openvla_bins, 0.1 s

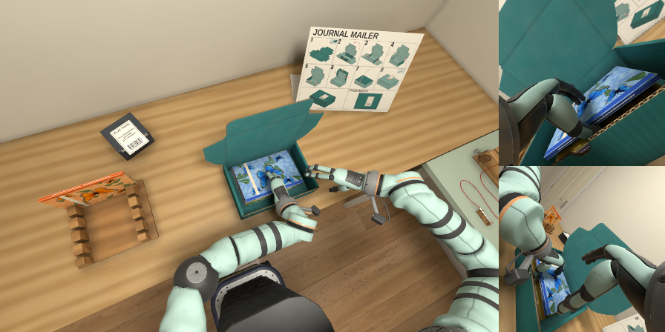R 201 44 631, -46 16 87, -79 -52 -33, 81, tips 12 -10 103, 18 88 105, 4 89 105. L 80 62 757, -18 -2 98, 36 93 8, 53, tips 14 -3 104, 17 -69 105, 4 -69 104. Base. Camera 774, 9 -37 -93

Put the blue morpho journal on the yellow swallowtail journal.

128 128 128 128 128 128 255 128 128 128 128 128 128 128 128 128 128 130 130 123 126 125 170 128 127 128 128 128 128 128 128 128 128 128 128
